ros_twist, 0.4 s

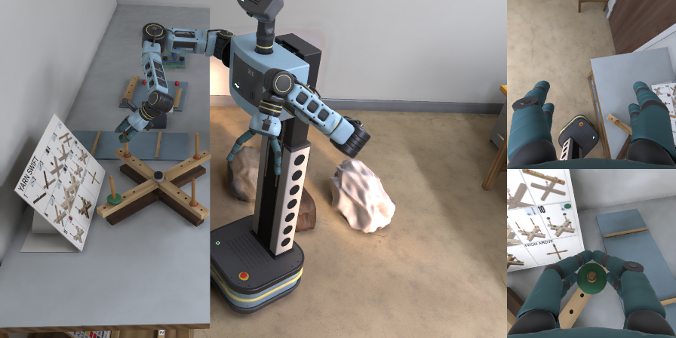R 542 -179 186, 53 -46 -71, -65 -76 0, 0, tips 19 -5 130, 19 8 130, -19 30 131, -19 -29 131. L 402 471 436, 42 24 -88, 73 -67 16, 112, tips 19 66 131, 19 -66 131, -19 -66 131, -19 66 131. Base. Camera 1009 1275 1196, -48 -63 -61, -83 55 7

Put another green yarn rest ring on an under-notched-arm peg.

right_twist: {linear: {x: 0.000, y: -0.002, z: -0.108}, angular: {x: 0.00, y: 0.00, z: 0.00}}
right_gripper: {position: 0.000}
right_thumb: {thumb_x: 0.000, thumb_y: 0.000, thumb_z: 0.000}
right_index: {index_x: 0.000, index_y: 0.000, index_z: 0.000}
right_middle: {middle_x: 0.000, middle_y: 0.000, middle_z: 0.000}
right_ring: {ring_x: 0.000, ring_y: 0.000, ring_z: 0.000}
left_twist: {linear: {x: 0.000, y: 0.000, z: 0.000}, angular: {x: 0.00, y: 0.00, z: 0.00}}
left_gripper: {position: 0.112}
left_thumb: {thumb_x: 0.000, thumb_y: 0.000, thumb_z: 0.000}
left_index: {index_x: 0.000, index_y: 0.000, index_z: 0.000}
left_middle: {middle_x: 0.000, middle_y: 0.000, middle_z: 0.000}
left_ring: {ring_x: 0.000, ring_y: 0.000, ring_z: 0.000}
cmd_vel: {linear: {x: 0.000, y: 0.000}, angular: {z: 0.000}}
